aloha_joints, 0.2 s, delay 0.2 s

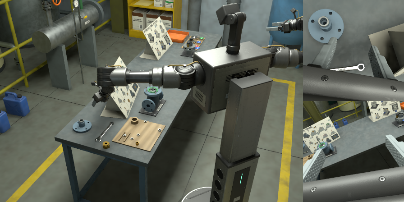R joints 91 125 -63 123 -35 38 -82, 333 -521 1393, 82 49 -29, 50 -87 -4, 110. L joints 91 65 -121 90 -37 -25 -46, 585 575 985, 51 23 -83, 41 -91 0, 59. Torso joints 870. Base. Camera -1101 979 2118, 76 -35 -55, -42 -91 0
[1.589, 1.138, -2.105, 1.565, -0.637, -0.428, -0.810, 0.54, 1.585, 2.178, -1.092, 2.144, -0.606, 0.664, -1.432, 1.00, 0.870, 0.000, 0.000, 0.000]

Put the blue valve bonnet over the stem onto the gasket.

[1.448, 1.054, -2.154, 1.189, -0.445, -0.251, -0.840, 0.54, 1.584, 2.176, -1.089, 2.142, -0.607, 0.664, -1.431, 1.00, 0.869, 0.000, 0.000, 0.000]
